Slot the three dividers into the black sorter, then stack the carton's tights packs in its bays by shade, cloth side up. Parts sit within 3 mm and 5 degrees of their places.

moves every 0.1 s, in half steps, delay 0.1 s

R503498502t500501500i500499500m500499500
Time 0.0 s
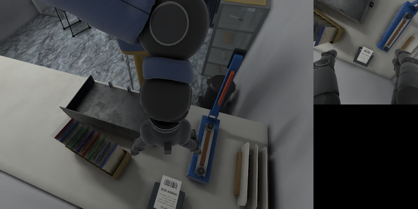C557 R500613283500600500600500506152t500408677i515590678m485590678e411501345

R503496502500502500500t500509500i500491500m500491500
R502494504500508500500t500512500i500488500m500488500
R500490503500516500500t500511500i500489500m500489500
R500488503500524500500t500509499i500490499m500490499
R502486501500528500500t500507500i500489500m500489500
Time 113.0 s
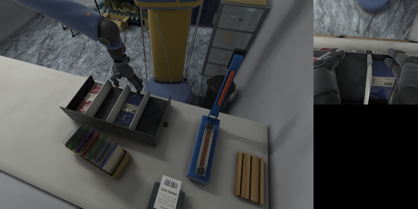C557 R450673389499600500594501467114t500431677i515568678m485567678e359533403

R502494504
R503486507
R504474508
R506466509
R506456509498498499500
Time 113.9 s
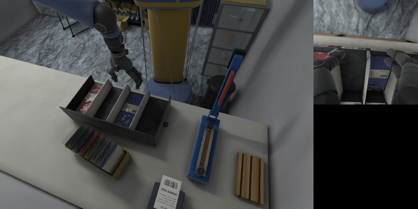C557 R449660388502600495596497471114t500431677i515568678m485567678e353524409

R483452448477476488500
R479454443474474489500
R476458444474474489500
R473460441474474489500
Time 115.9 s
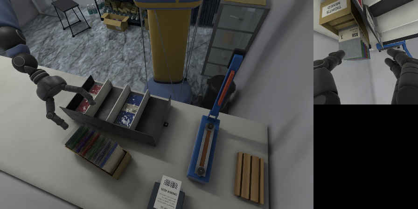C557 R410636327566554448569484570114t500431677i515568678m485567678e319538464

R479532448473476490500
R483534456474478491500
R484526464479482492500
R490516476485488494500
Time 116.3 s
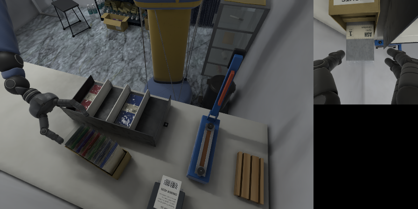C557 R405643316578540452554494584114t500431677i515568678m485567678e324544453

R495506487490494497500
R499502494
R502498501498500499500
hold
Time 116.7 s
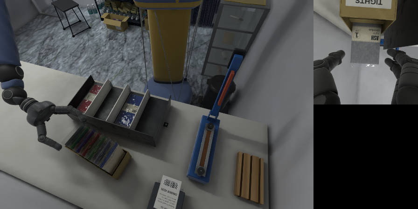C557 R403646312582535454549500587114t500431677i515568678m485567678e326549448

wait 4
R502496501
hold
hold
hold
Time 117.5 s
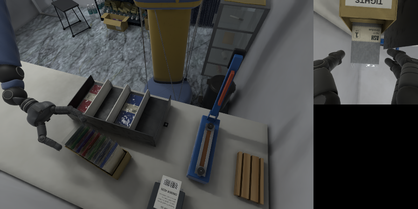C557 R403646312582534454549500587114t500431677i515568678m485567678e326550448

R507496500
R512498497
R520504492
R528508488498500499500
R532508486
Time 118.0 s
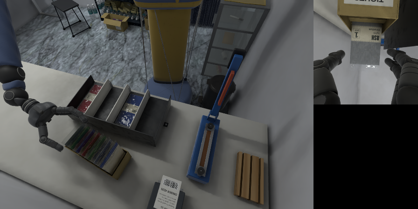C557 R405646311582534454549500587114t500431677i515568678m485567678e327550446

R529506487
R524504490
R515502496
hold
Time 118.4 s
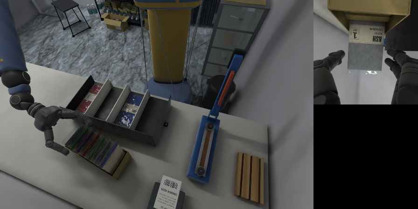C557 R410649307582533454549500587114t500431677i515568678m485567678e330553442

hold
R502496501t500508500i500496500m500497500
Rt500516500i500488500m500489500
Rt500514500m500489500
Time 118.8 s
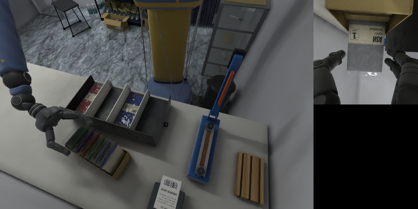C557 R411649307582533454549500587104t500437677i515564678m485564678e330553442

Rt500508500i500488500m500489500
R503496502t500493500i500499500m500501500
Rt500498500i500496500m500499500
Rt500504500i500495500m500498500
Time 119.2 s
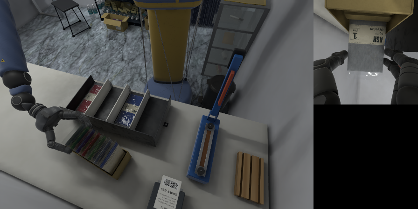C557 R411649307582533454549500587099t500437677i515559678m485559678e330553442

Rt500511500i500490500m500491500
Rt500511500i500490500m500491500
Ri500488500m500491500
Rt500510500
Rm500493500
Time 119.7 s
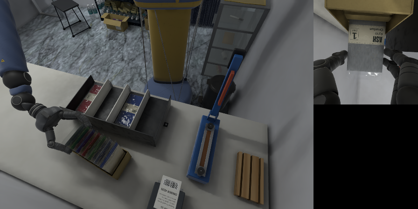C557 R411649307582533454549500587094t500439677i515557678m485555678e330553442

Rt500511500i500490500
R503494502
R503486502
R502472501e500490497
R502448501e494478505
R502426501e488472516
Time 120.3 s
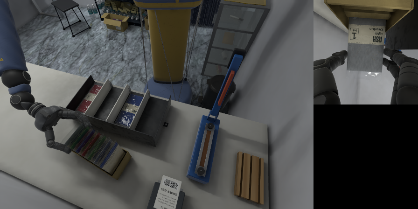C557 R411646307582534454549500587094t500439677i515557678m485555678e329550443

R502406504501500498500e486462519
R501398506503502500500
R499404512508506503500
R497414515514508505500
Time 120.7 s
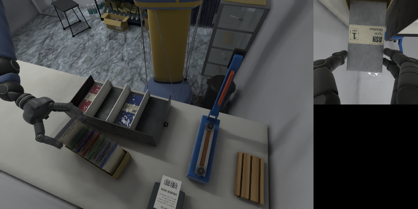C557 R411629308582533453550499587094t500439677i515557678m485555678e326543448

R493426520519512508500
R492438524525514510500
R491446530528518513500
R492452531531518512500e489452526
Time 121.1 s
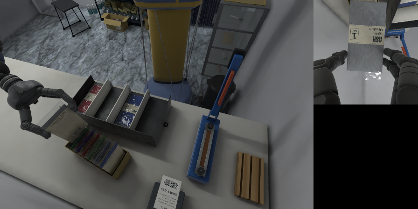C557 R409615311576543451557491581094t500439677i515557678m485554678e322533456

R494460533531520512500
R499468529532518513500
R505480528531518515500
R509484526531520515500
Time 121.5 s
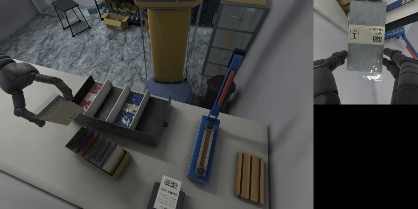C557 R407607318565560452570479569094t500439677i515557678m485554678e320524461

R513496527532520513500
R517504524531520512500
R521514522531520512500e522470456
R524520522532520513500e529464447
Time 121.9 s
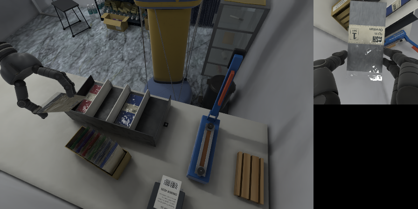C557 R408607323552574458581472552094t500439677i515557678m485554678e322519458

R528522523532518513500
R526524521531520515500
R526524521531520515500
R526526521529520514500
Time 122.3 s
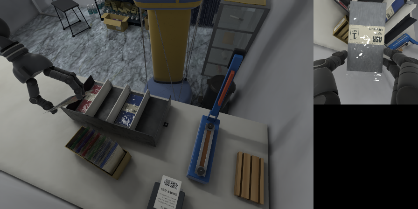C557 R413613328539588471591470530094t500439677i515557678m485554678e329511444

R529528521531520512500
R529532521531520512500
R533536519532520513500
R533540519532520513500
